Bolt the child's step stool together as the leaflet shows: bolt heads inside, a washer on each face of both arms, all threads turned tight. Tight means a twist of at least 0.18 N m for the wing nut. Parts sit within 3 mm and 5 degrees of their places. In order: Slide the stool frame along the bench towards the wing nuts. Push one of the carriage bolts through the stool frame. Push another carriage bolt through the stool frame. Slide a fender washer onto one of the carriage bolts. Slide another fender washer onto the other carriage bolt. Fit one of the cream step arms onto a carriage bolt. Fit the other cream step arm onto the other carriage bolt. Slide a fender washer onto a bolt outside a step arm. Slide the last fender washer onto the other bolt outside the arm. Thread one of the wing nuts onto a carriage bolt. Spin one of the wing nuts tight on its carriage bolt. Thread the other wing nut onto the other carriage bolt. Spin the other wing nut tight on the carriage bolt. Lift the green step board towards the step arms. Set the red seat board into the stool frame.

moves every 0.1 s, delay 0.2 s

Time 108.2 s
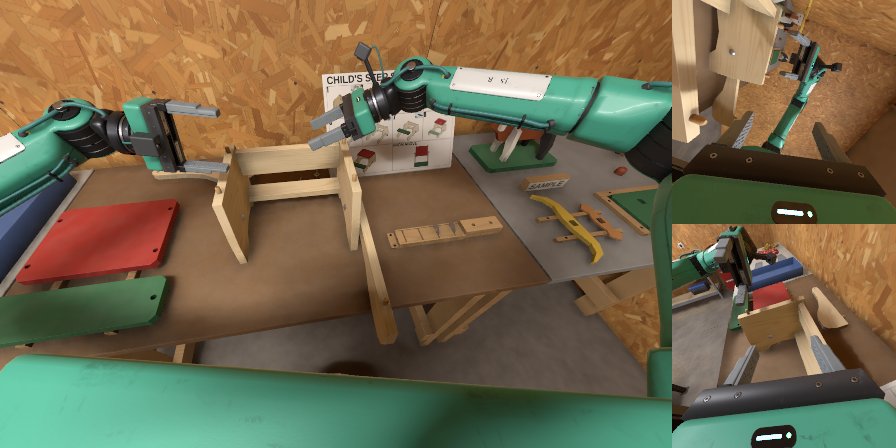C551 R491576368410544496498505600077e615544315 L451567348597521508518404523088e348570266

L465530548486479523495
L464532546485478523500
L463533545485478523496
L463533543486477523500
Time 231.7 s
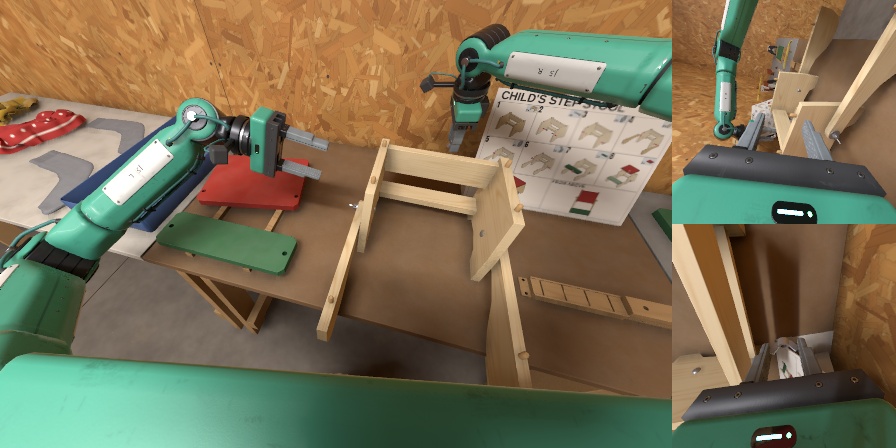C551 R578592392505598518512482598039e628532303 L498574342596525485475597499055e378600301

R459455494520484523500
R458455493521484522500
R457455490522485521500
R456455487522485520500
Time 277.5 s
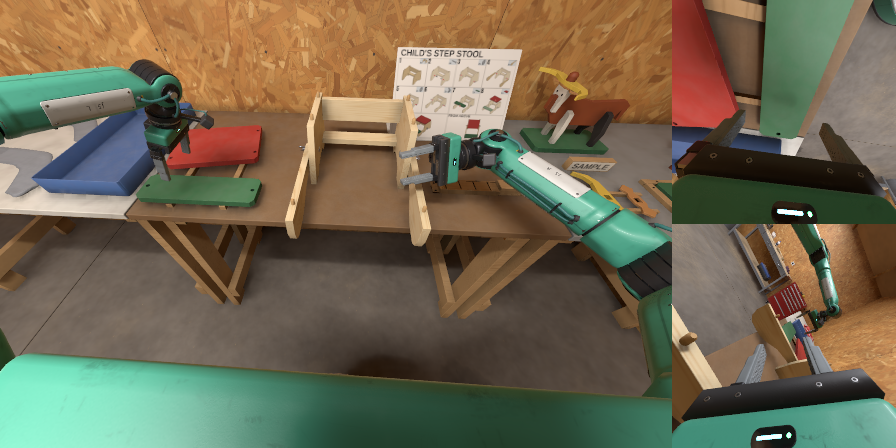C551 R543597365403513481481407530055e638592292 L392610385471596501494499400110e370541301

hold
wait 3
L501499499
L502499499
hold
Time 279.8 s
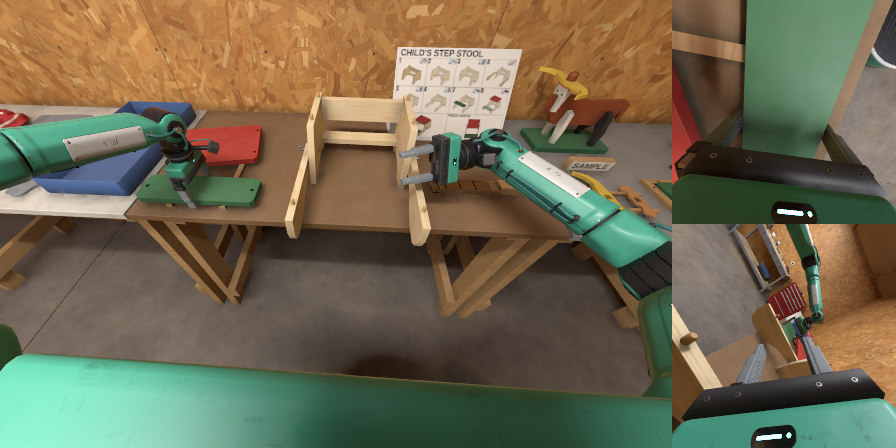C551 R543596365403513481481407530055e638592292 L401635384500600500494500400110e367554301

L500499499500500500460
L500499499500500500460
L500499499500500500490
L500499499500500500490
L500499499500500500490
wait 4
R514487486500502498500 L500486499e502494502
R527474473501503496500 L500472499e500487498
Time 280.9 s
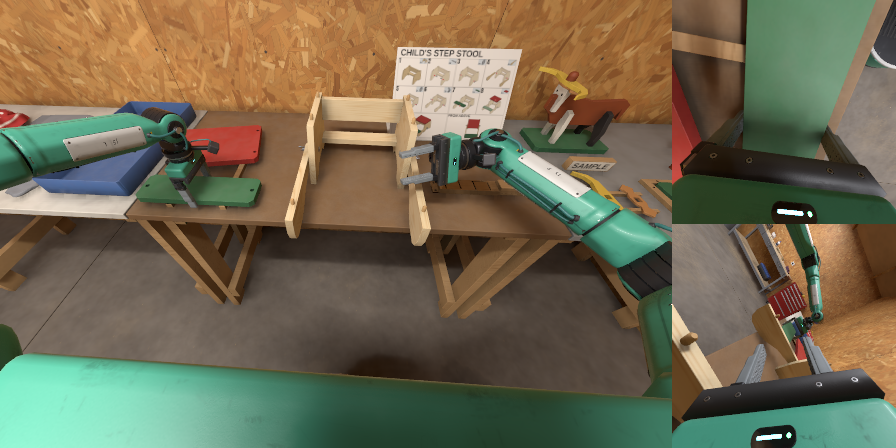C551 R543596365403513481481407530055e638592292 L401635384500600500494500400104e367554301

R536467465502504494500 L501456498
R536468465502504493500 L505450497
R535470467503504490500 L520455495501499499500
R535471468503504487500 L537465492
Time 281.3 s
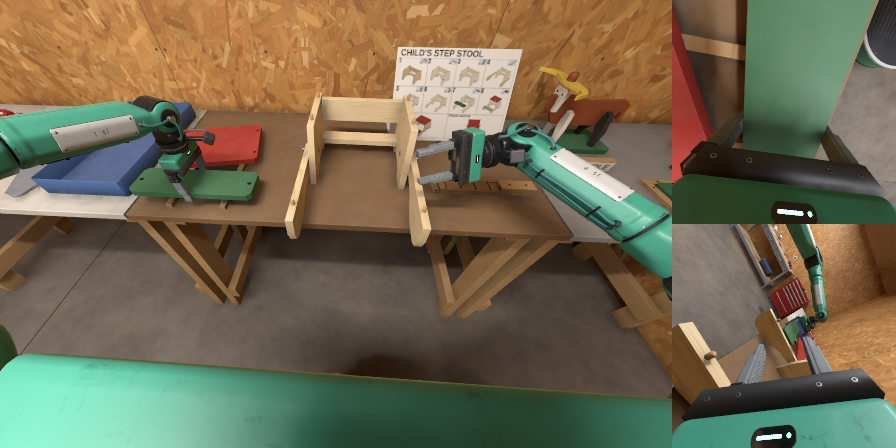C551 R553587355403520486477407530055e652582278 L401623384500600500494500400104e366548299

R536472469504504483500 L550476488501499499500e510486508
R537472470504504480500 L555483486501499499500
R537471471505505477500 L556487485501499499500
R537469472506506475500 L556489484501499499500
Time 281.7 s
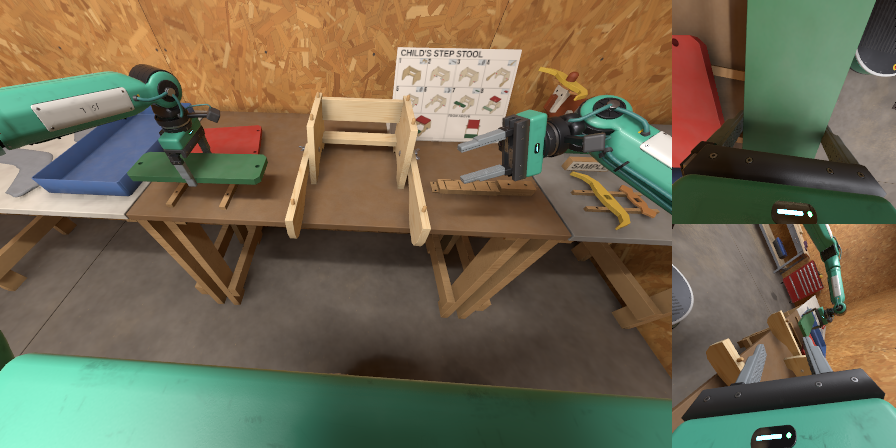C551 R568575342409540494460413527055e661569262 L417610380502600502496502400104e369543301

R536467475506507475500 L556490483
R534467477505508477500 L557491483501500499500e522490518
R522478486503506486500 L557491482e525488519
R508491494 L556491482e528489520
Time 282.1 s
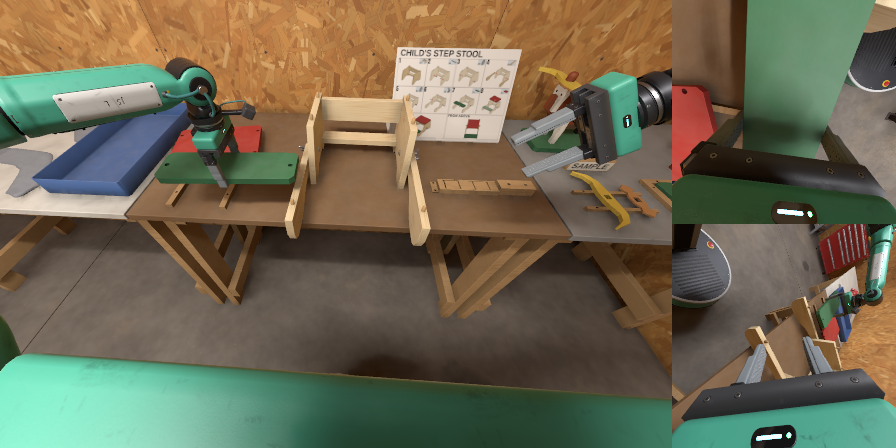C551 R584562331428569507435429526055e665560252 L440606374502600503497503400104e376539308

L556493482e531491521
L555494482e535492522
L555493481500501501500e537491521
L555493480e540492521
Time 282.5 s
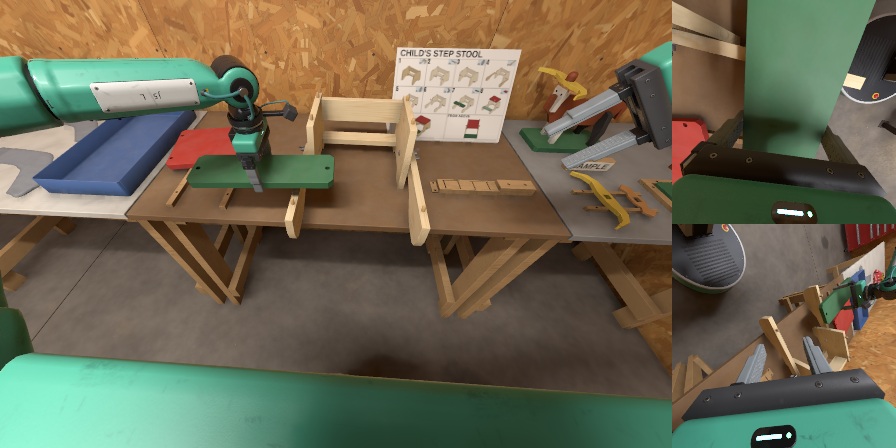C551 R588558329434574510430434528055e665559251 L464604368502600503497503400104e388535316

L555494480499502500500e543493520
L555495481
L555497481499502500500
L555500481499502500500
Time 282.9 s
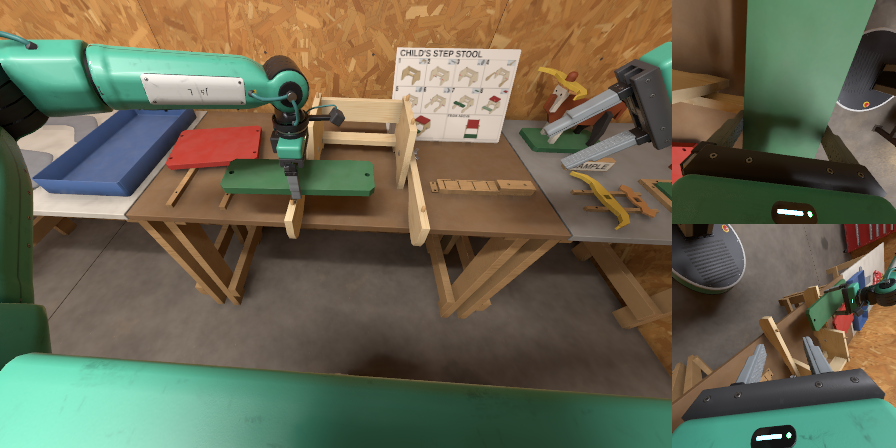C551 R588558329434574510430434528055e665559251 L487602360501600502495502400104e405532324

L553507481499502500500
L548512483499502500500e546505512
L529509488
L510502495
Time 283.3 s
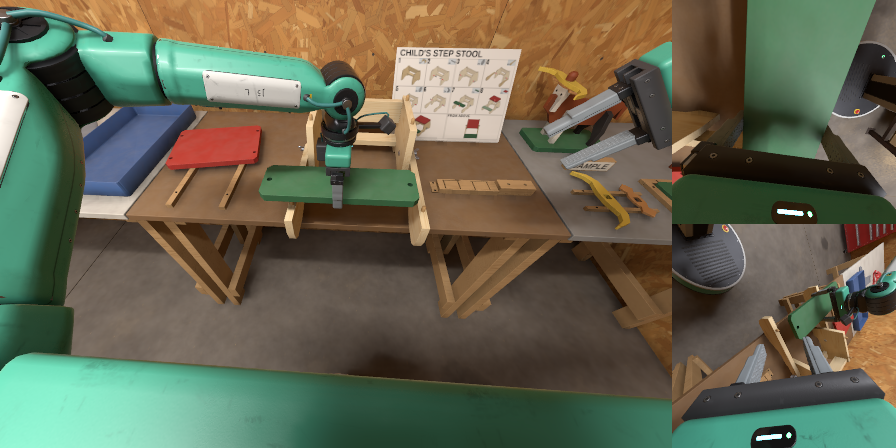C551 R587558329434574510430434528055e664559251 L510604353500600500493500400104e424532330

hold
hold
hold
hold
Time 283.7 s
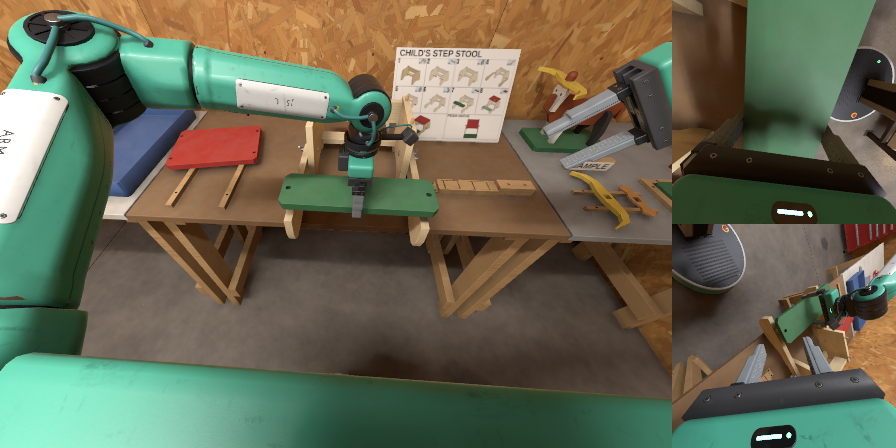C551 R587558329434574510430434528055e664559251 L515606351501600500492500400104e427533330

L499498499
hold
L497498499
R497499499 L496498500
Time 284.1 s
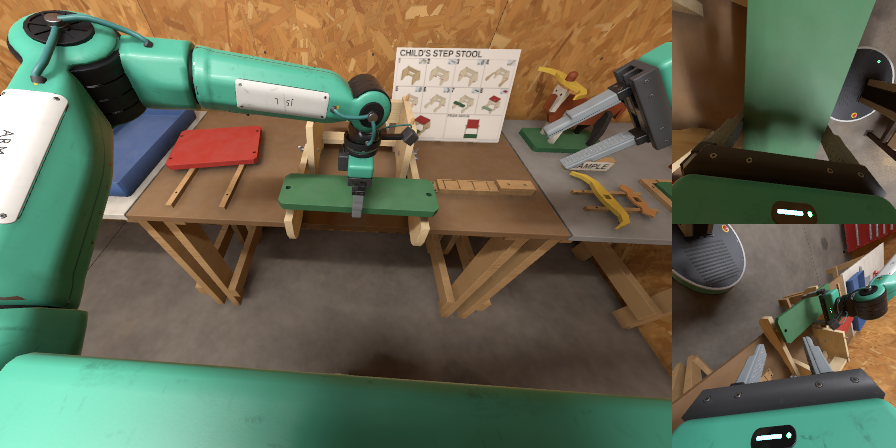C551 R587558329434574510430434528055e664559251 L515606351500600500492500400104e427533330

hold
hold
hold
L500502498
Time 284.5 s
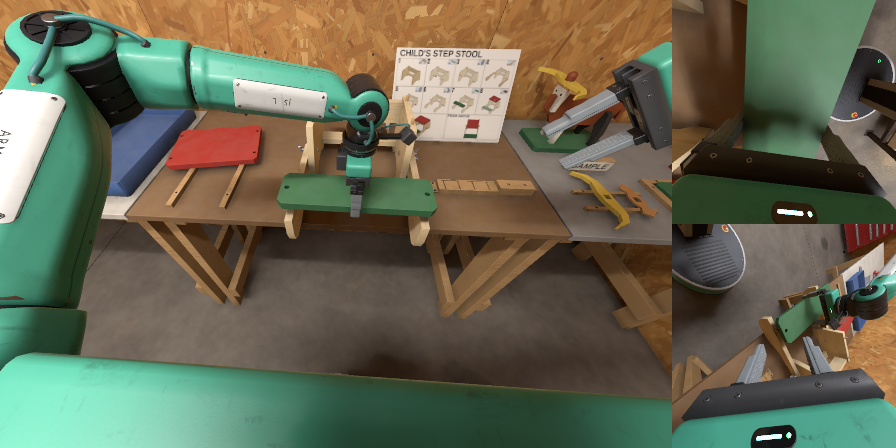C551 R587559329434574510430434528055e664559251 L515606352500600500492500400104e426533330

L501505498
L502507498
L502507499
L501507499
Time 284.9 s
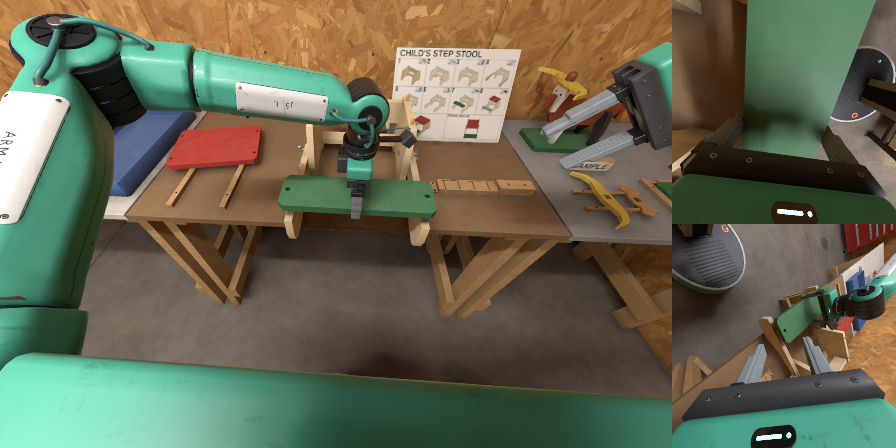C551 R587559329434574510430434528055e664559251 L515608351500600500492500400104e427534331

L499506499
L498506499
L498506499
L499506499
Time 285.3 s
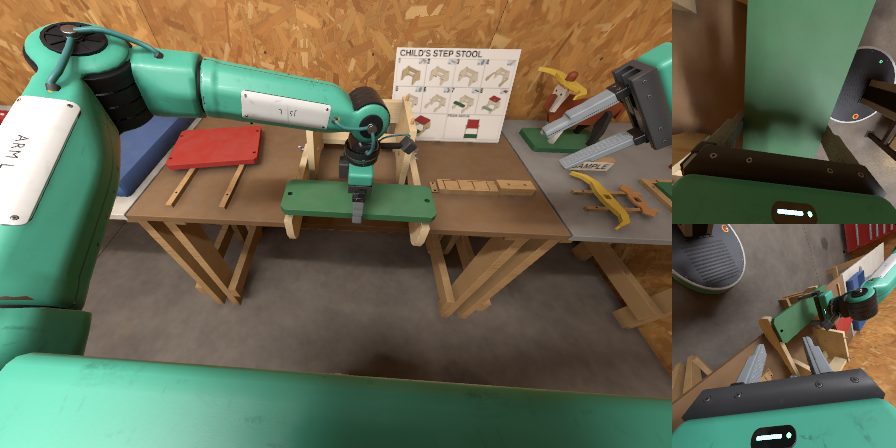C551 R587559329434574510430434528055e664559251 L516612351500600500492500400104e427536331

L499506499
L499505499
L499504498
L499502498
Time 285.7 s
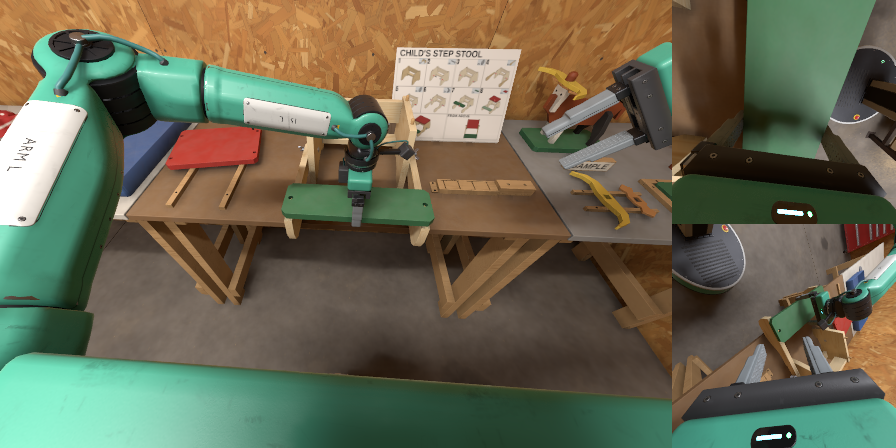C551 R587559329434574510430434528055e664559251 L516615351500600500492500400104e428537332

hold
L499501499
L499501499500500500500
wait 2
L499500499
L499500498500500500510
hold
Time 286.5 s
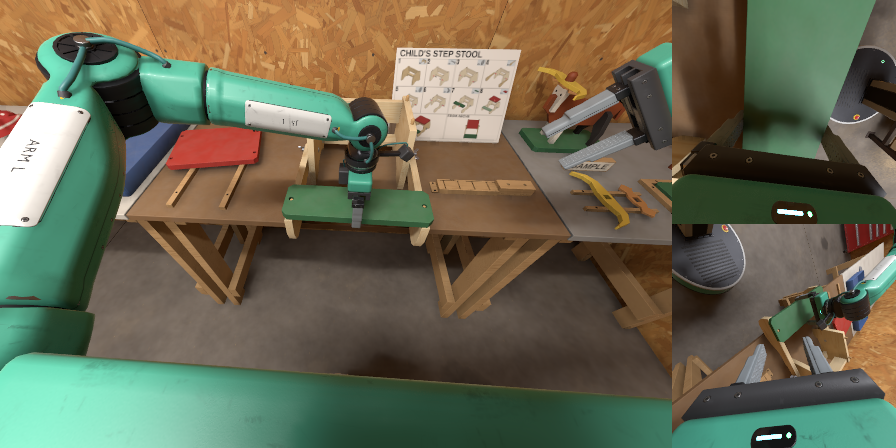C551 R587559329434574510430434528055e664559251 L516615352500600500492500400104e428538332

hold
hold
L498498499
hold
hold
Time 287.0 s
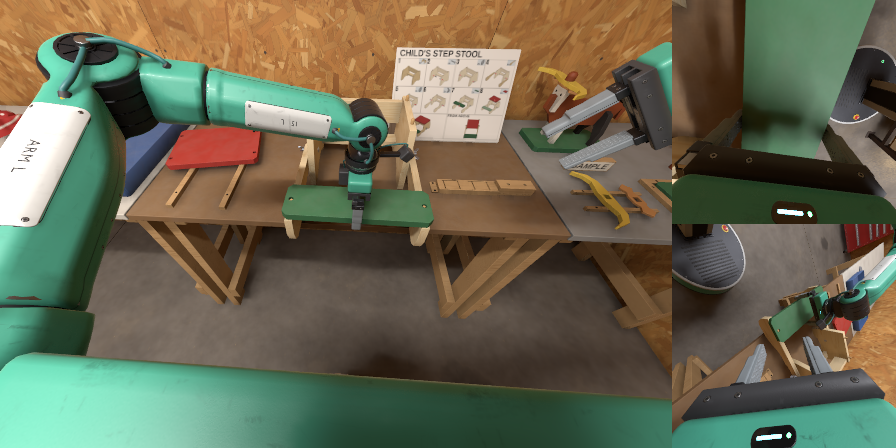C551 R587559329434574510430434528055e664559251 L516616351500600500492500400110e428538332

hold
L499484499
L498468499500500499500
L495456501499499496500
L488456503497497492495e475486491
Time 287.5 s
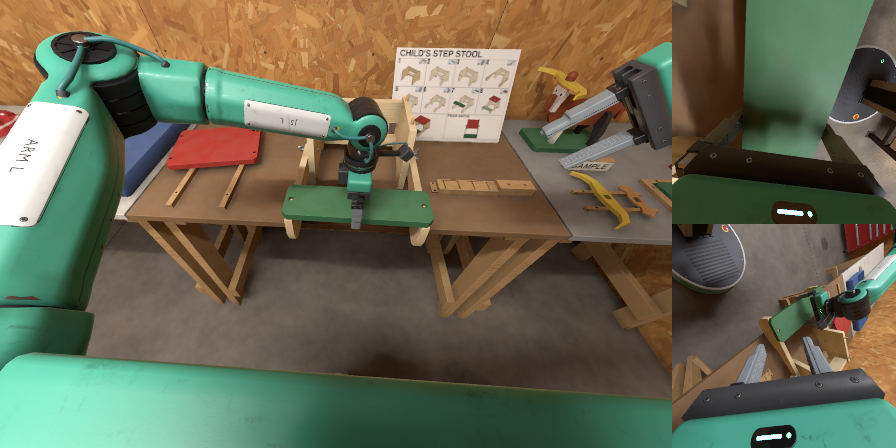C551 R587559329434574510430434528055e664559251 L515609351501600500492500400110e427535331

L475465509493492483500
L463478514490487476494
L455488520488483473500
L454492521489480473497
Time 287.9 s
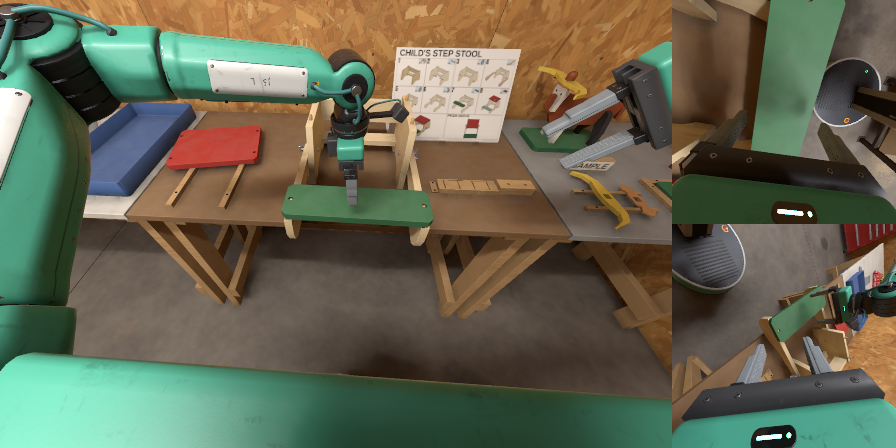C551 R587558329434574510430434528055e664559252 L506595355523597493502492400101e407535326

L455494522489477475500
L456494522489476477496
R500499498 L456495524489475479500e453526467
L454496525490474479496e460522467
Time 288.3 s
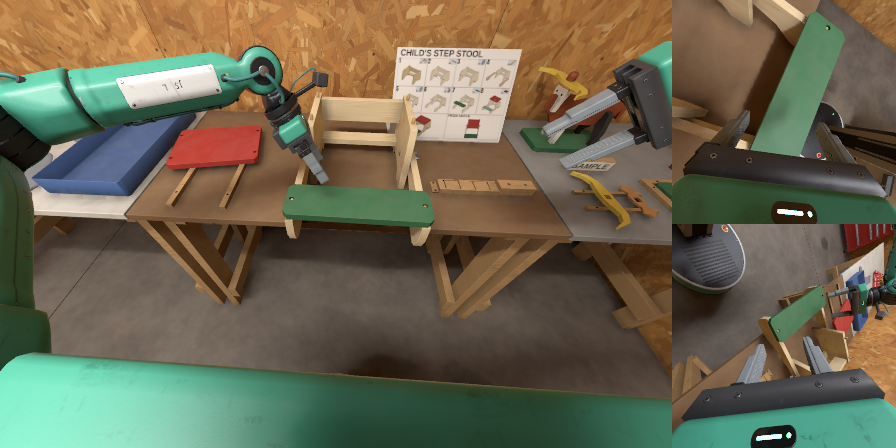C551 R587558329434574510430434528055e665559251 L491592363555583491523475406094e381549314

L454497525490473480500
L454499524490473481497
L455498524490473482500
L455500523490472482496
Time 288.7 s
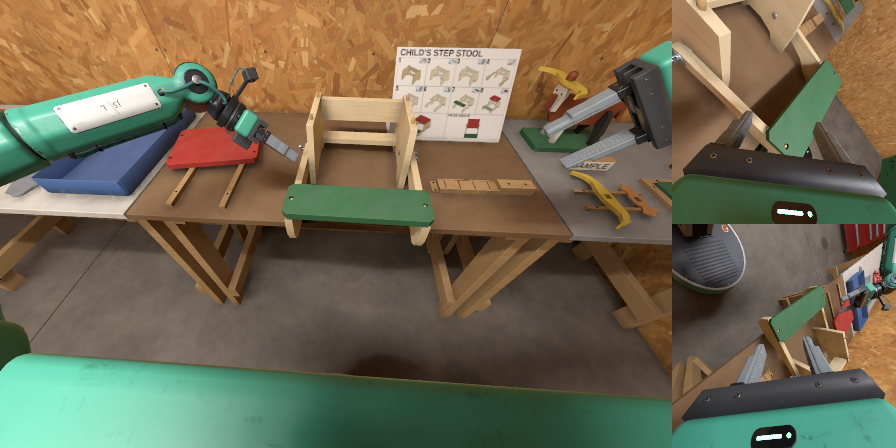C551 R587557329434574510430434528055e665559252 L472590373578562506545452425087e365557299

L456501522491471482500
L455503522491471483497
L456504521491471484500e485505474
L455506520491470484496e486502474
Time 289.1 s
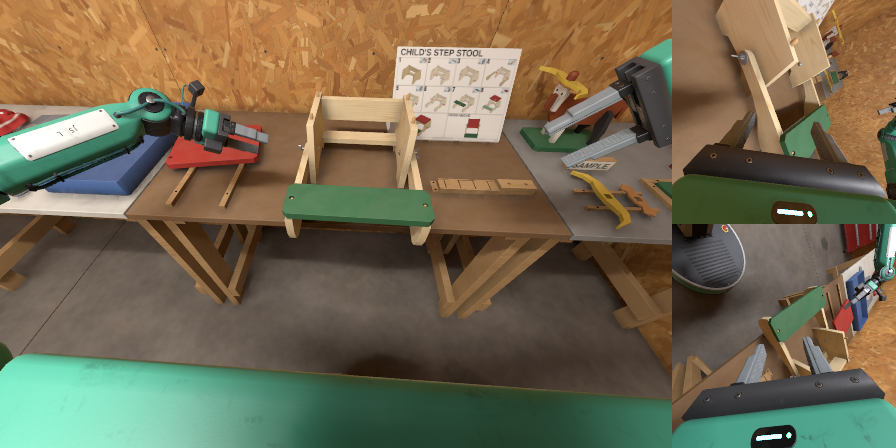C551 R587557329434574510430434528055e665559252 L451591384583542536554427458080e356563286

L456508517492470484500e488502476
L456509516493470484500
L457510514494470485500
L456512512494470485500
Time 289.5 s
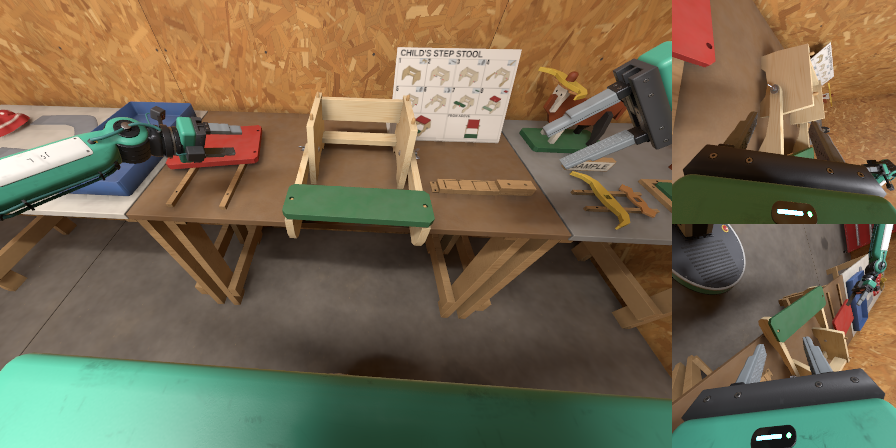C551 R587558329434574510430434528055e665559252 L434594391572531562548413487076e351565275

L458514510495470486500
L459517507496469486497
L459521504497469486500
L460527502498469487500
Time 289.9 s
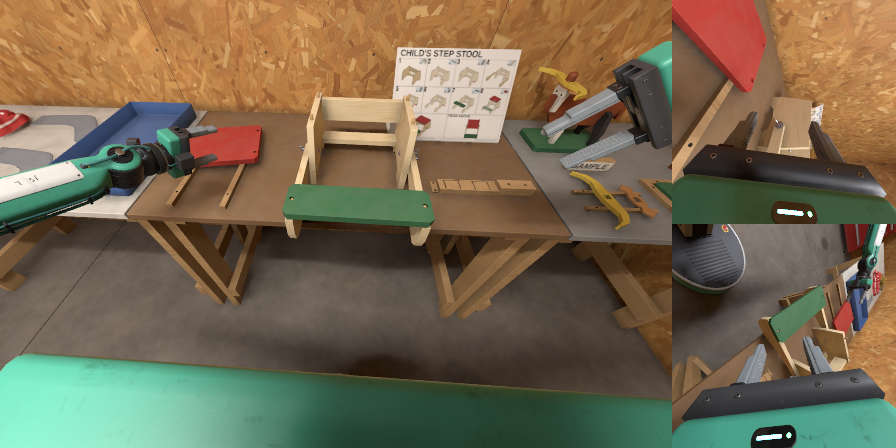C551 R587558329434574510430434528055e665559252 L416600396546524586528405511076e349561270

L468533502500474489500
L478537504501479492500
L489536507501488496500
L498528508e509509519
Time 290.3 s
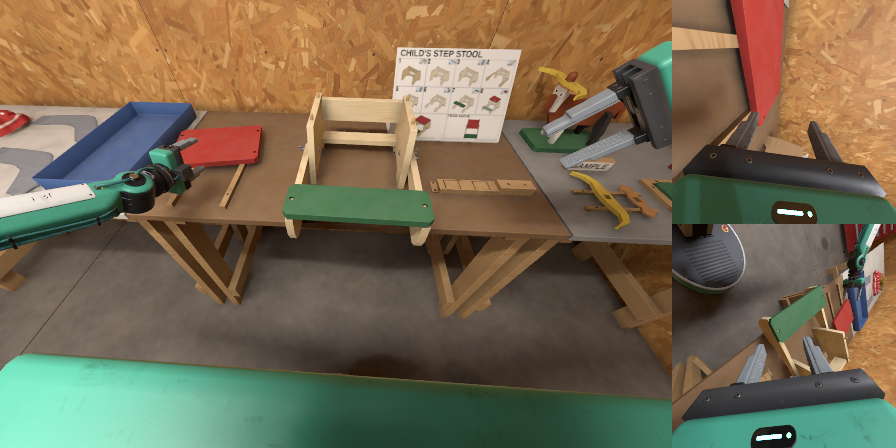C551 R587558329434574510430434528055e665559252 L401612398512520597504402520073e350565273

L500516505
hold
hold
hold
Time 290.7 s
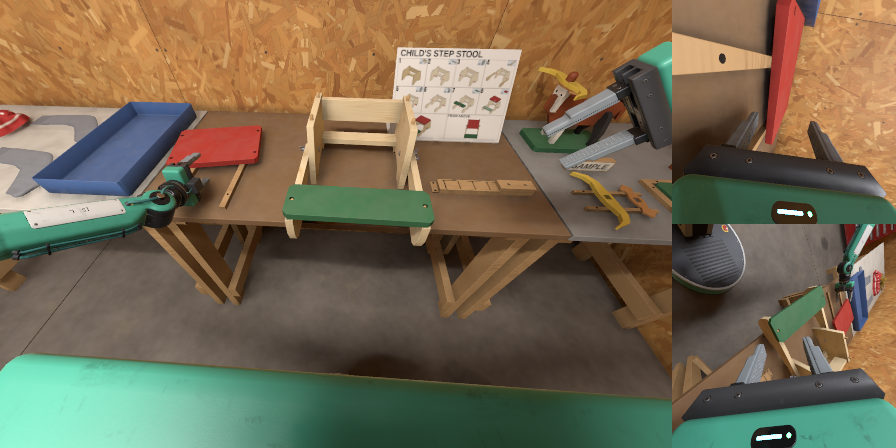C551 R587558329434574510430434528055e665559251 L399623400506519598501402519073e352568278

hold
hold
hold
hold
L501499499
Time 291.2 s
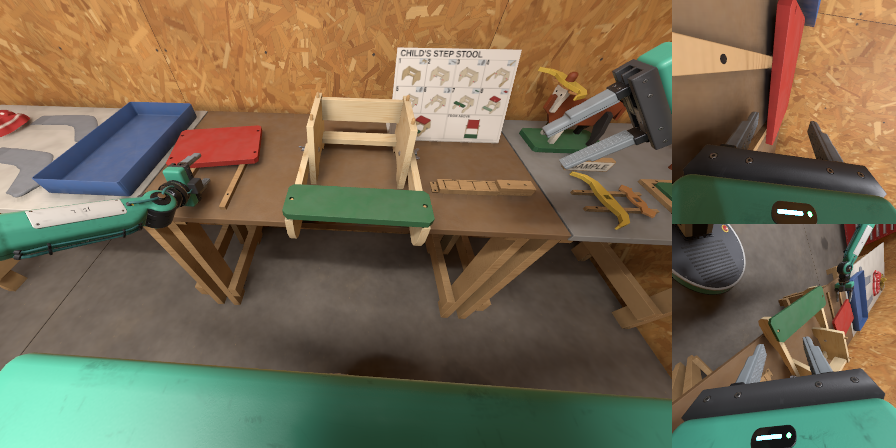C551 R587558329434574510430434528055e665559252 L399623400506519598501402519073e352567278

L502499499
hold
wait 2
L501485511501491501500
L503475522502484501500
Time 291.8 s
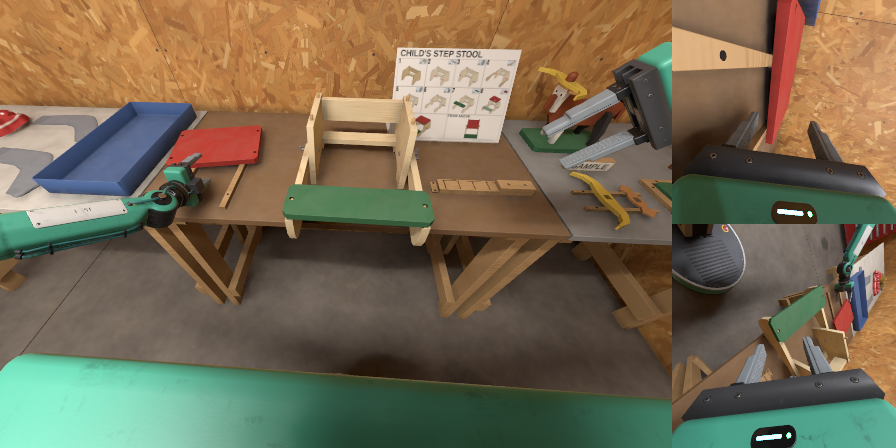C551 R587558329434574510430434528055e665559252 L400623400506519598501402519073e352568278

L504483522501485501500
L501501515500491500500
L498513510500496500500
L498517507
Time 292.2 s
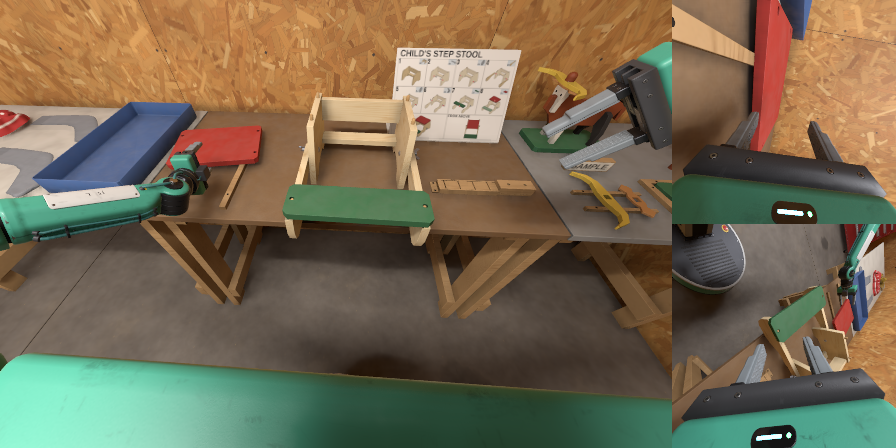C551 R587558329434574510430434528055e664559251 L400618408488518598499402518073e357567288

L499512503
hold
hold
hold
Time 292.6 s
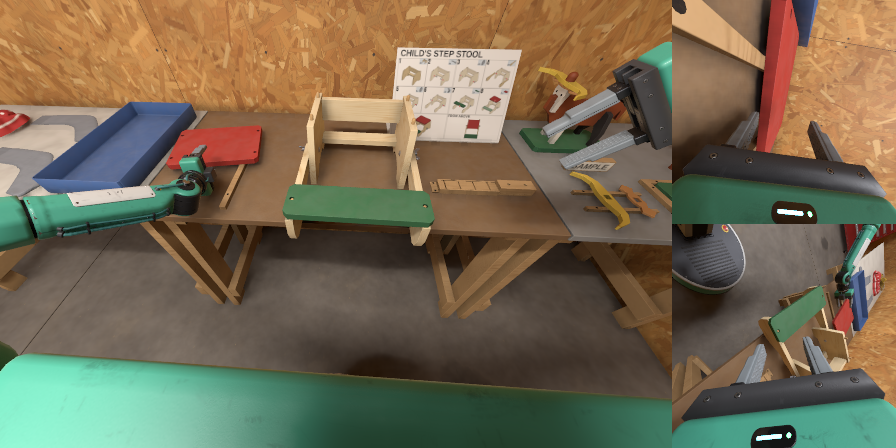C551 R587558329434574510430434528055e665559251 L400623410487518597499402518073e360569290

hold
hold
L499503506e506498509
L499506512e509500513
L500507515e511503515
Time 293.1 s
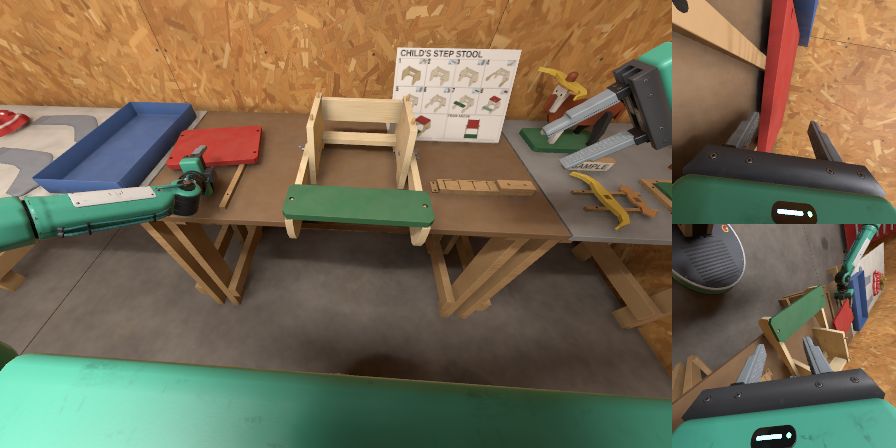C551 R587558329434574510430434528055e665559252 L400623411487518597499402518073e360569292

L499507514499499499500e509506511
L499504513e509504511
L498501512
L498501512
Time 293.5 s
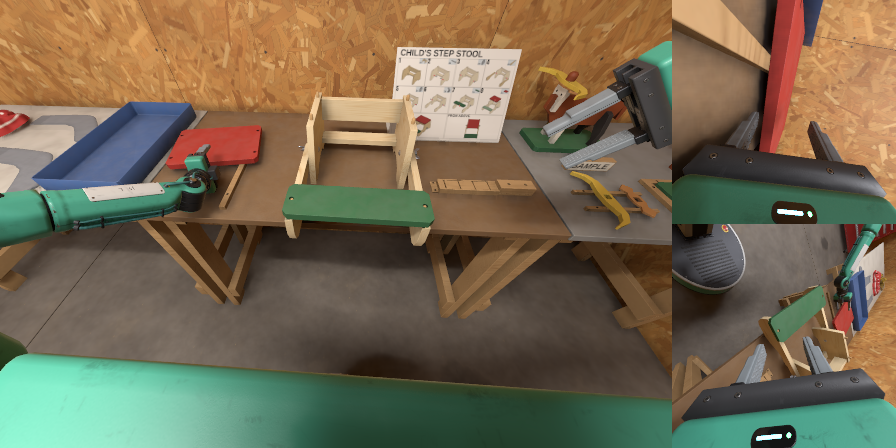C551 R587558329434574510430434528055e665559251 L400626418486519597498402519073e364570296

L498501513
L498501512
L498501511
L498501511
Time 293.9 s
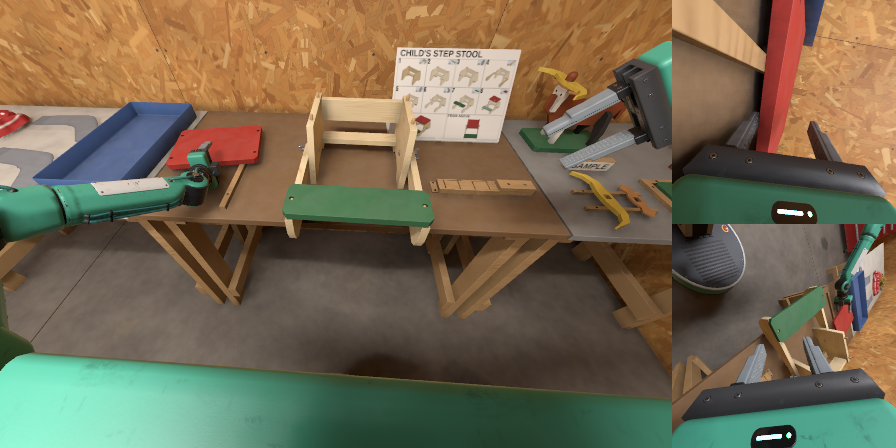C551 R587558329434574510430434528055e665559252 L399626423486519597498402519072e366571300

L498500511
L498500508
L499500504501500500471
L499499502
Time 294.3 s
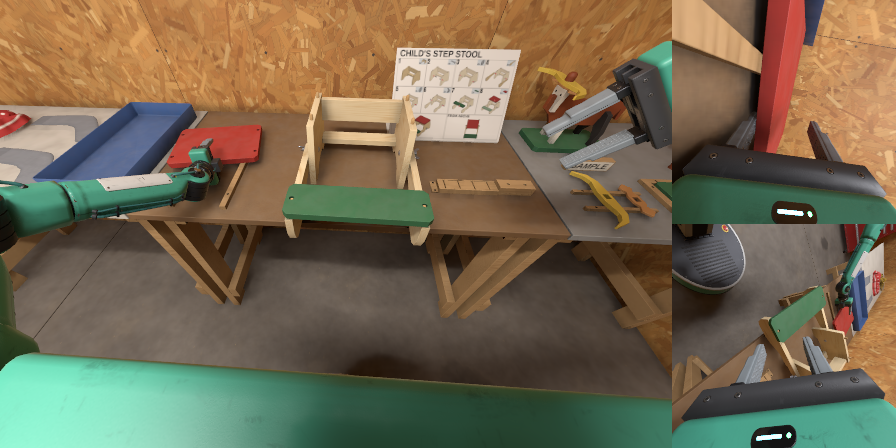C551 R587558330434574510430434528055e665559252 L398626427486519597498402519073e368571301

L499496502501500500460
L500490500501500500460
L500488498501500500467
L500493498
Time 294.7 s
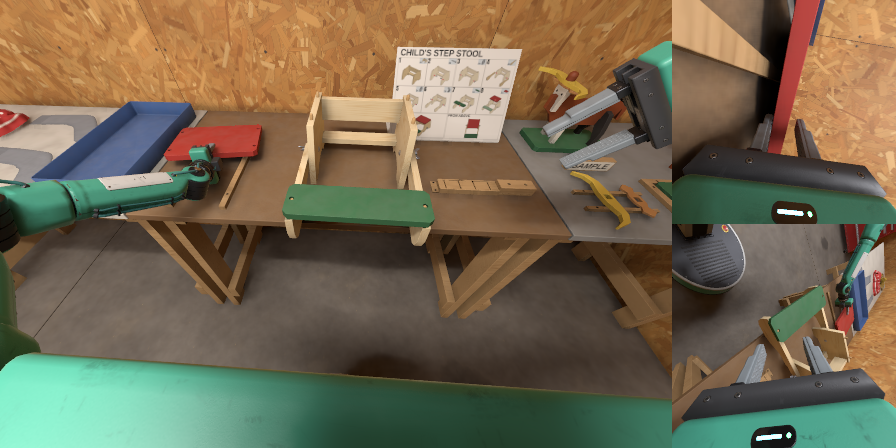C551 R587558329434574510430434528055e665559251 L398625427486519597498402519020e368571301

hold
L500497499
hold
hold
hold
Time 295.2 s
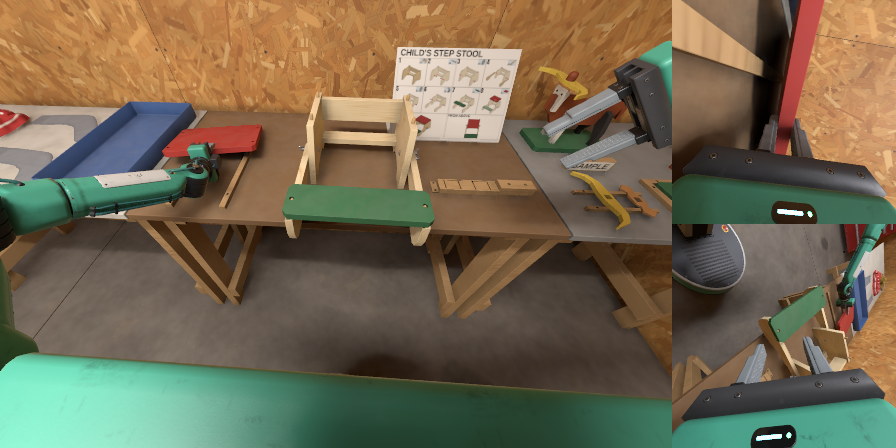C551 R587558329434574510430434528055e665559251 L398624427486519597498402519019e367570301

hold
L500488499504500500500
L500477499507500501500
L500464499510500501500e497496497
L501459498512500501500e497494497
L503454499513500501500e497493497
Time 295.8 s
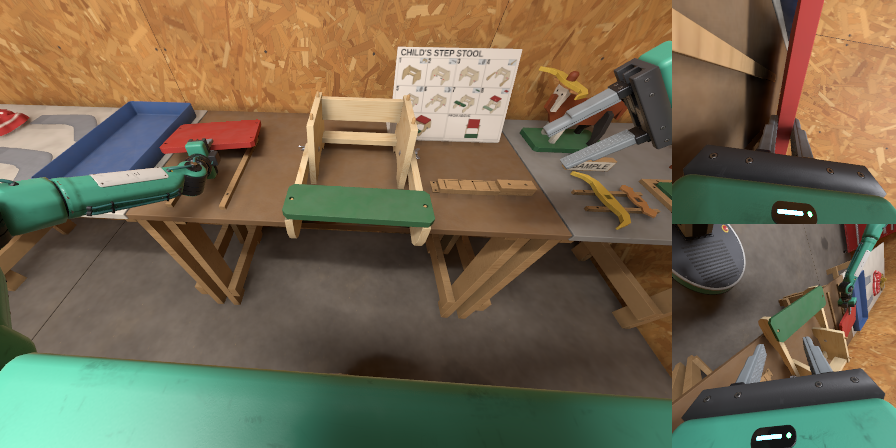C551 R587558329434574510430434528055e665559251 L398617427486513598499401513019e366569299

L509455498511501501500e499494500
L525457496508501500500
L541460493506502500500
L553465491504503500500
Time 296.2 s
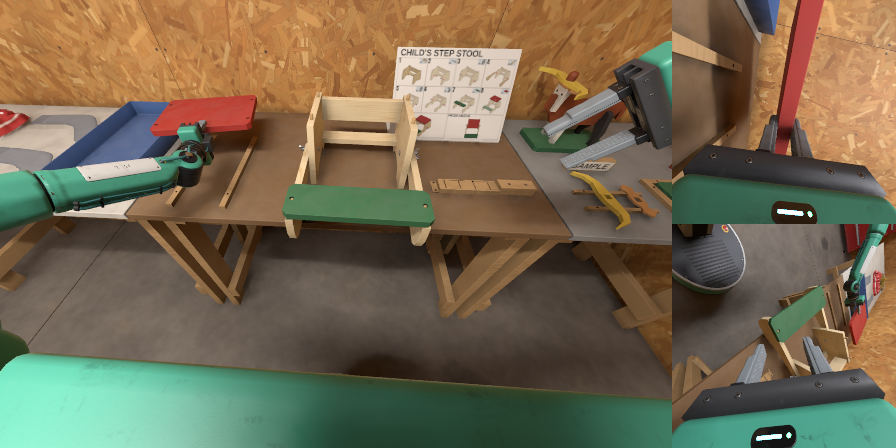C551 R587558329434574510430434528055e665559251 L403600426486501599499400501019e365565298

L555469491504503499500e514491516
L557471491504503499500e518491520
L556474491504502499500e521493522
L558477490503502499500e524496524
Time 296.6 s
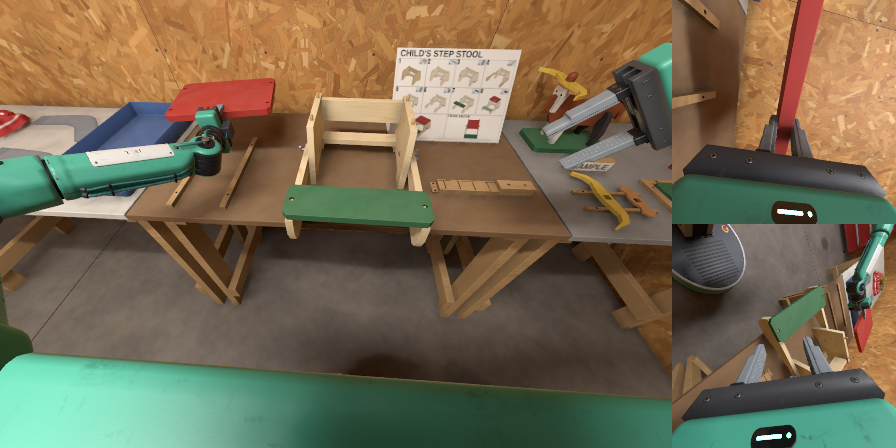C551 R587559329434574510430434528055e665559251 L425588423489498599498400498019e370562304

L558477490e527497524
L557480490503502499500e529497524
L558483489e533497525
L559486489502502500500e536497525
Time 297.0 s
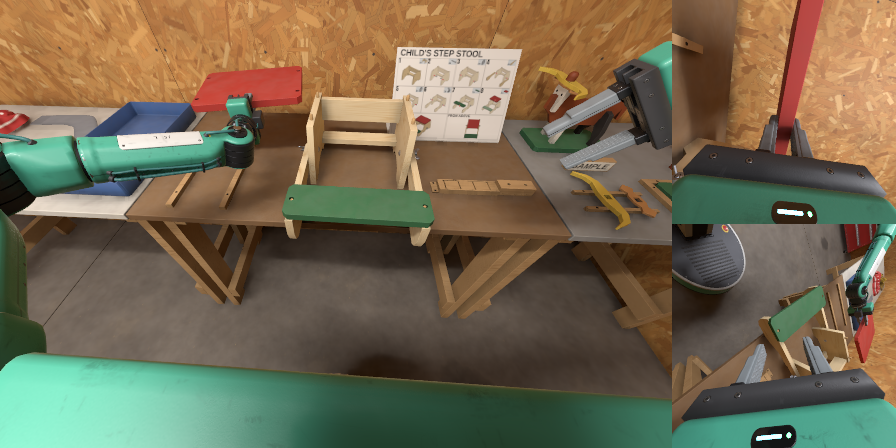C551 R587559329434574510430434528055e665559251 L452579419491498600496400497019e380559313

L558489488e536499523
L559490487502504500500e539498522
L559492486502505501500
L558495486502505501500
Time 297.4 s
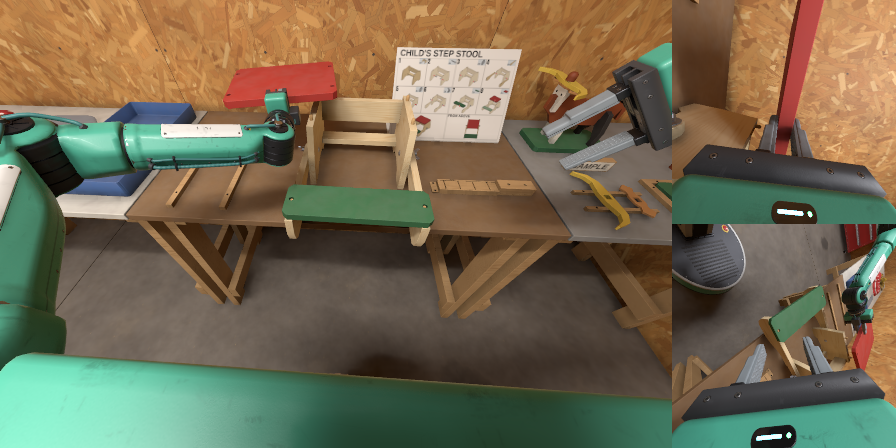C551 R587558329434574510430434528055e665559251 L474576415493498600496400498019e395557323

L559495486502505501500e544501518
L559498486501506502500e542499515
L559499485501506502500e543501513
L557506484502506502500e543507511
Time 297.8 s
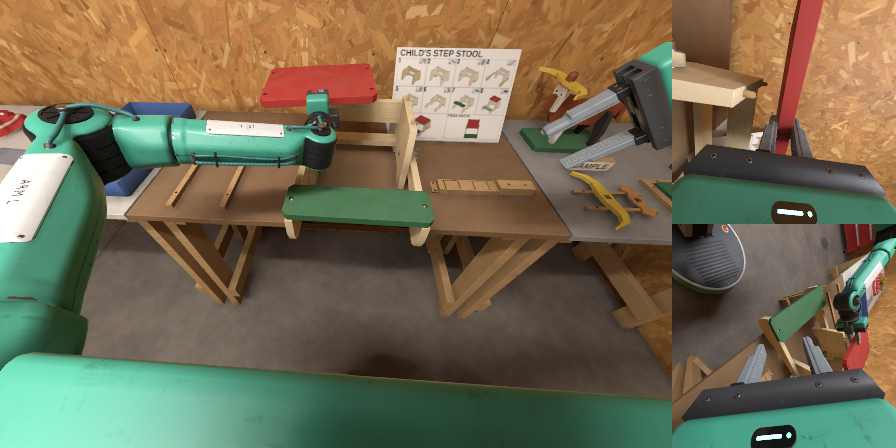C551 R587559329434574510430434528055e665559251 L502576410501500600499400500019e412557331

L552508485502506501500e541509509
L532507490502505501500
L510501495
L497497499
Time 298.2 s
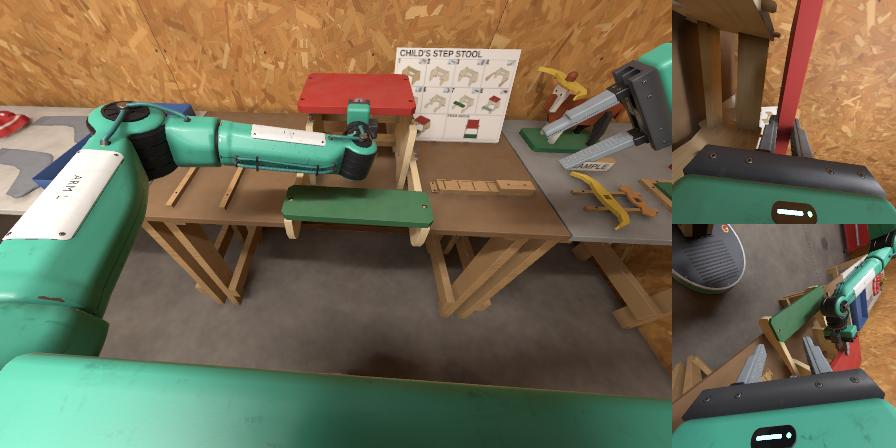C551 R587559329434574510430434528055e664559251 L519579406508500600500400500019e426560334

hold
hold
hold
hold
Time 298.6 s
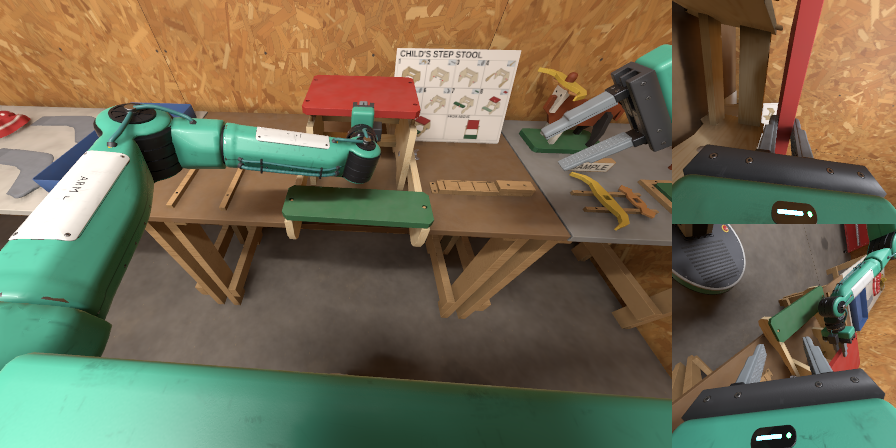C551 R587559329434574510430434528055e665559251 L520580406508500600500400500019e426560334

L499497498502499499500
hold
L499497499
hold
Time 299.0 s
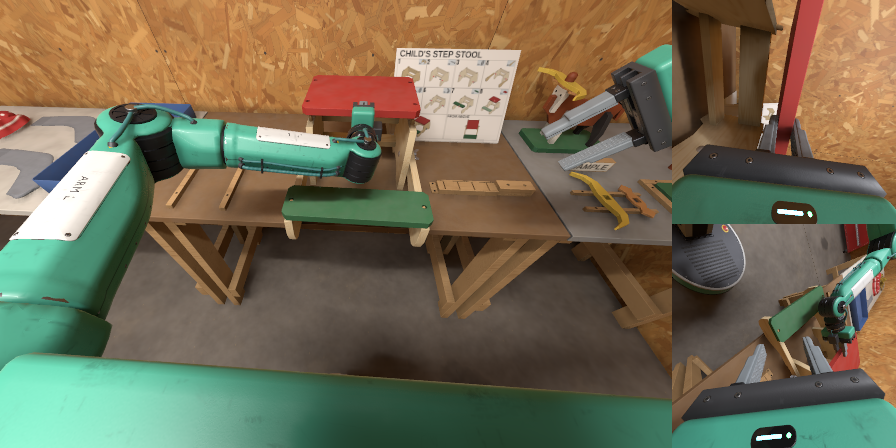C551 R587559329434574510430434528055e664559251 L520580406507500600500400500019e426560334

L498497499503500500500
L499500499
L502506499
L503509499502499500500
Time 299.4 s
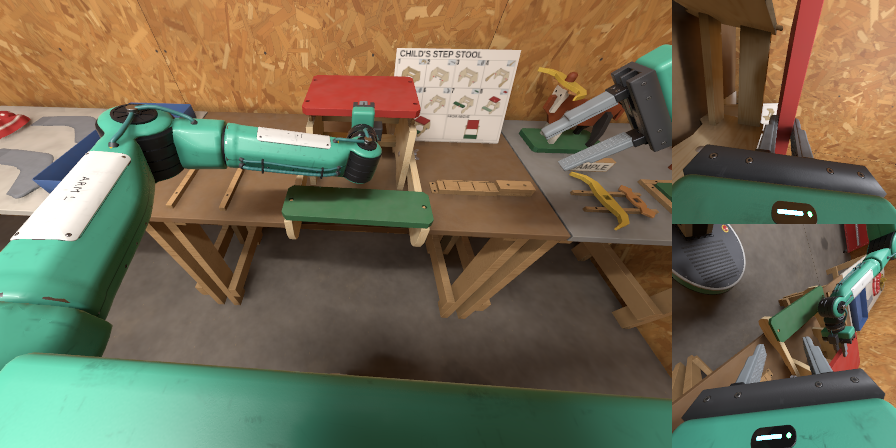C551 R587559329434574510430434528055e664559251 L520580406508500600500400500019e426560334

L501508498
L499505498
L498504498
L498505499
